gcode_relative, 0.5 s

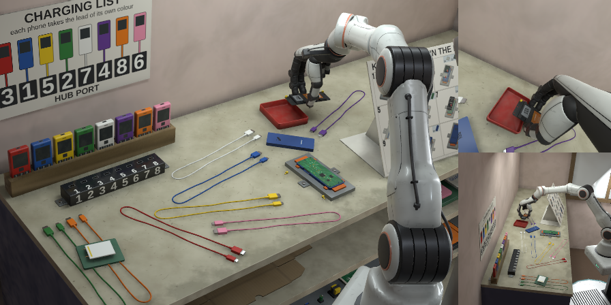R 577 -584 72, 0 0 -100, 81 -58 0, 42, tips 21 34 177, 34 97 179, 9 97 178, -14 61 79, -31 60 72. Camera -144 1156 1139, 39 -72 -57, -85 -52 8

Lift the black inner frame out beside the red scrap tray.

G91 G1 X8.3 Y-11.5 Z-0.5 A-0.4 B0.2 C4.0 S27.0
